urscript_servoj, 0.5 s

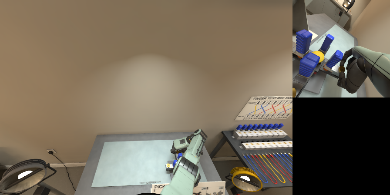R joints 35 39 40 31 -100 -123, 570 -226 111, 0 1 -100, 3 100 1, 6, tips 16 38 129, 29 74 131, 8 54 90, -13 49 79. Torso joints 774. Base. Camera 117 6 1010, 80 5 -60, 7 -100 0
servoj([0.6065, 0.6892, 0.6953, 0.5427, -1.7493, -2.1530])
rq_move(241)
set_thumb([0.016, 0.038, 0.129])
set_index([0.029, 0.074, 0.131])
set_middle([0.008, 0.054, 0.090])
set_ring([-0.013, 0.049, 0.079])
set_torso([0.774])
set_base([0.000, 0.000, 0.0000])

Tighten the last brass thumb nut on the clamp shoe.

servoj([0.6072, 0.6896, 0.6939, 0.5428, -1.7484, -2.1539])
rq_move(229)
set_thumb([0.025, 0.035, 0.128])
set_index([0.023, 0.080, 0.131])
set_middle([0.008, 0.054, 0.089])
set_ring([-0.013, 0.049, 0.078])
